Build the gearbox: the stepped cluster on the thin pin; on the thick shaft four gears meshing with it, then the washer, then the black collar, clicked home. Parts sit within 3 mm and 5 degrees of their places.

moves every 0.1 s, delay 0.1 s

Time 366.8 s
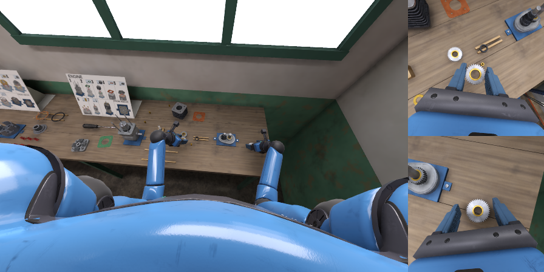C560 R585708354482584551594500533074e562651252 L473690355540582540571500429043e450652252 E505560

L553491508500515499500
L553491508500514499500
L553491508500514500500
L553491508501515500500
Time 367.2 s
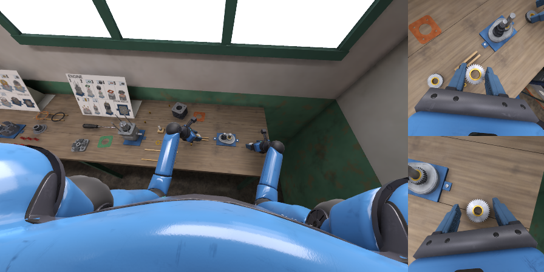C560 R585708354482584551594500533074e562651252 L497687358548582530553500416043e452651263 E505560

L553492508500515499500
L552492508500514499500
L552493508500514499500
L553496508500515500500
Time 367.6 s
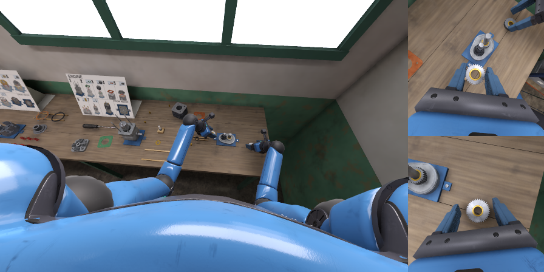C560 R585708354482584551594500533074e562651251 L520683362554582519533500406043e460647277 E505560

L552499508500514500500
L547507507500513499500
L539514505501511499500
L524516503501506500500
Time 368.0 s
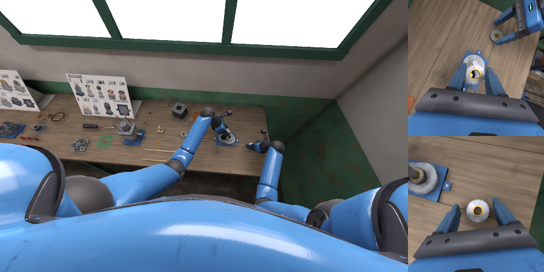C560 R585708354482584551594500533074e562651251 L543684365557582506512499401043e471640290 E505560

L509515502500502500500
L501509501
hold
hold
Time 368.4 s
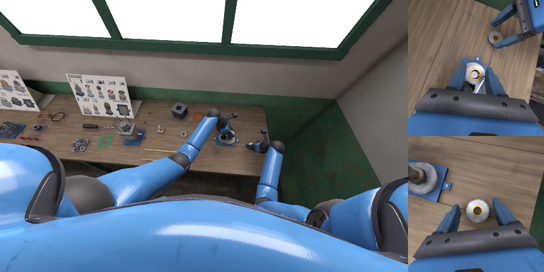C561 R585708354482584551594500533074e562651251 L549691365557582503506500400043e475636295 E505560

hold
hold
L500501500
L499503500
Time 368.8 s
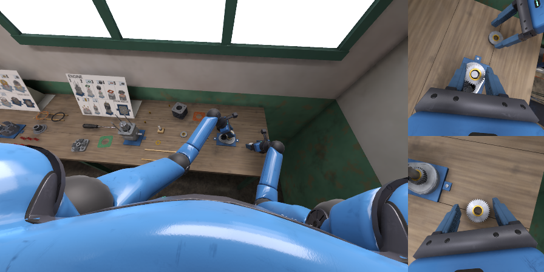C560 R585708354482584551594500534074e562651251 L549690366557582504507500400043e475636295 E505560

L499504500
L500504500
L500504500
L500505499
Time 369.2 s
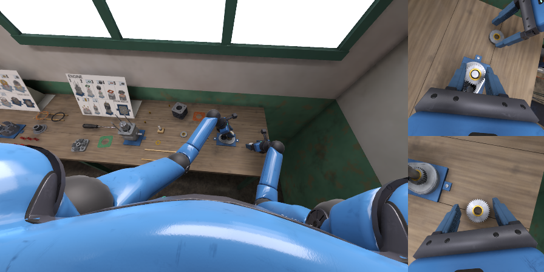C560 R585708354482584551594500534074e562651252 L549692366557582503507500400043e475636295 E505560

L500505500
L500504500
L499504500
L499505499
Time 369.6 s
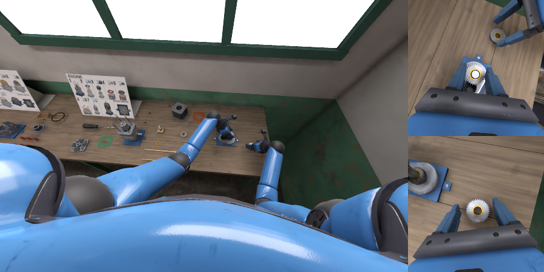C560 R585708354482584551594500534074e562651251 L549695366557582503506500400043e476636295 E505560

L500504500
L500504500
L500504499
L499505499
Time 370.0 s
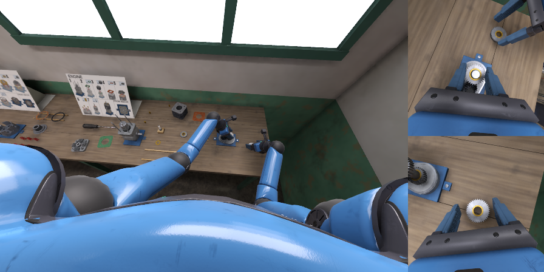C560 R585708354482584551594500534074e562651252 L549697366557582504507500400043e476636296 E505560

L499505500
L500504500
L500504500
L500504500
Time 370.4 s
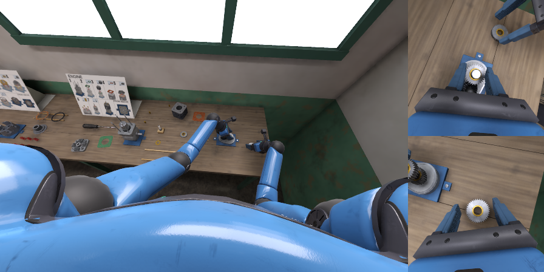C560 R585708354482584551594500534074e562651251 L549699366557582503507500400043e476635296 E505560

L499504500
L499504500
L500505500
L500505500
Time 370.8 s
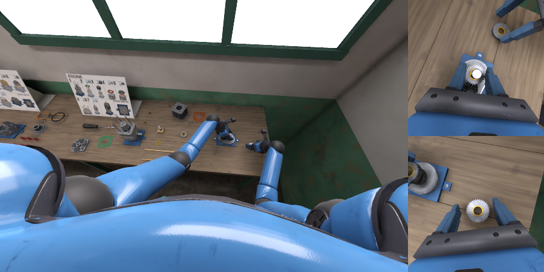C560 R585708354482584551594500534074e562651251 L549701366557582503507500400043e476635296 E505560

hold
L499501499
hold
hold
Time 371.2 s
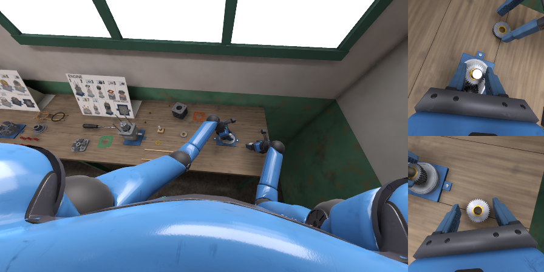C560 R585708354482584551594500534074e562651252 L549702366557582504507500400043e477635297 E505560

L500500500
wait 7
L500500500500500500510
hold
hold
hold
hold
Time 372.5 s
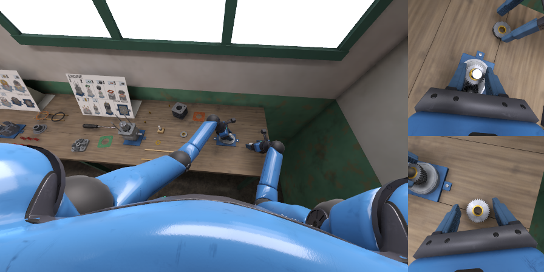C560 R585708354482584551594500534074e562651252 L549702366557582504507500400046e477635297 E505560

hold
hold
hold
L500491499
L498482500
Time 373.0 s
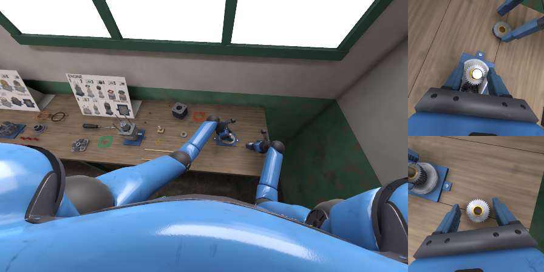C560 R585708354482584551594500534074e562651252 L549702366557582503507500400053e477634297 E505560

L492473501500498500500
L483469502500495500514
L468480504500491500500
L455494506500488499500
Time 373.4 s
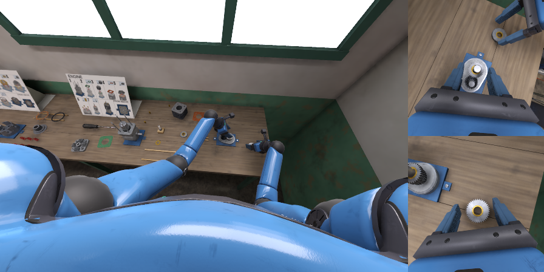C560 R585708354482584551594500534074e562651252 L543690367557582507512500401053e473638293 E505560

L449503507500486499500
L449506508500486500500
L450508509500486500500
L450510508500486500500
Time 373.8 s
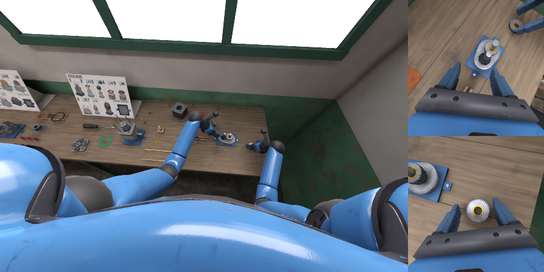C560 R585708354482584551594500534074e562651252 L521692370555581519533500406067e463644285 E505560

L450511507500485500500
L450510508500485500500
L450510508500486500500
L450511507500486500500
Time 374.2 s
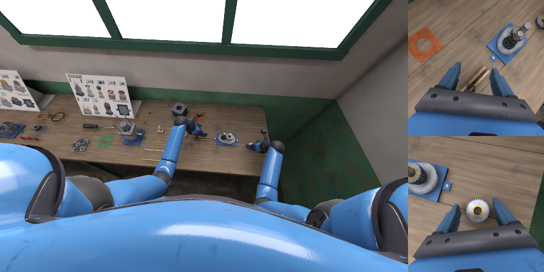C560 R585708354482584551594500534074e562651252 L499696374550581531553500415067e455647278 E505560

L450511507501486500500
L451512507501486500500
L455515507500487500500
L461516506500489501500
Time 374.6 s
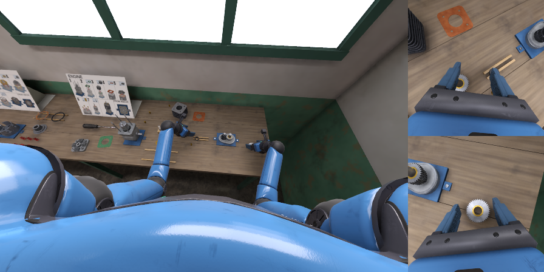C560 R585708354482584551594500534074e562651252 L477702377543581541570500429067e451649273 E505560

L476515504500493501500
L490514501
L497508500
hold
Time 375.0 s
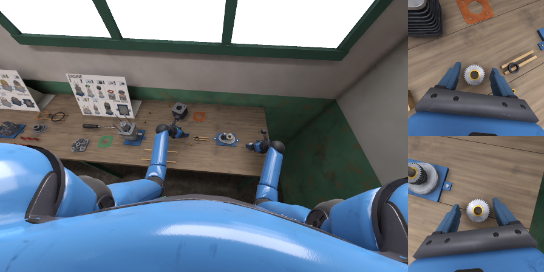C560 R585708354482584551594500534074e562651251 L468708378539581544576500435067e449649273 E505560

hold
hold
hold
L500504500500499500500
L500508500
